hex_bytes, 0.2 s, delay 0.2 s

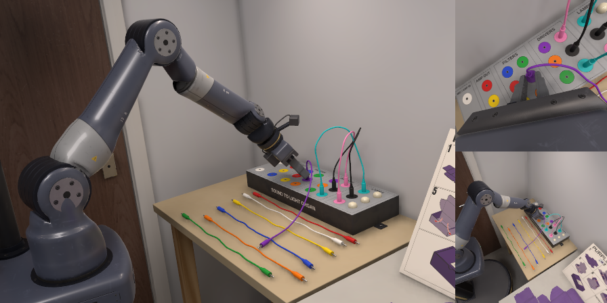R 155 474 1250, 60 79 14, 23 -1 -97, 19. Base. Camera 554, -3 30 95, 99 11 0

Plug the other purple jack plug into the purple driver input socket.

78184D6917D870079ED38800800800
